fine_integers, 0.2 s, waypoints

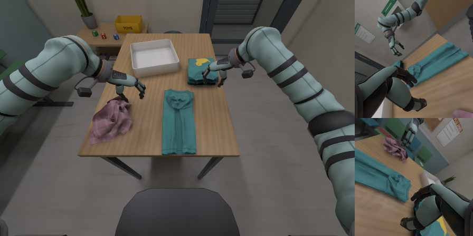R 569 -142 937, 0 0 -100, 43 90 0, 44, tips 12 11 104, 18 68 105, 3 67 105. L 475 159 955, 0 1 -100, -34 94 0, 40, tips 13 -13 104, 18 -66 105, 3 -66 105. Base. Head 0 48. Camera 157 0 1318, 54 0 -84, 0 -100 0
56859,-14178,93746,6864,30628,-37,4409,1233,1081,10412,1769,6752,10547,344,6748,10530,47451,15873,95457,-5456,30907,76,3991,1260,-1321,10436,1795,-6558,10529,325,-6585,10528,0,0,0,14,8362

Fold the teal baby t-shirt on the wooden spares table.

57447,-13112,92997,8763,30296,324,4394,1238,1065,10412,1769,6772,10549,346,6755,10526,49438,14469,94509,-7499,30622,-305,4382,1260,-1121,10436,1795,-6758,10529,325,-6785,10528,9,0,-1,155,8364
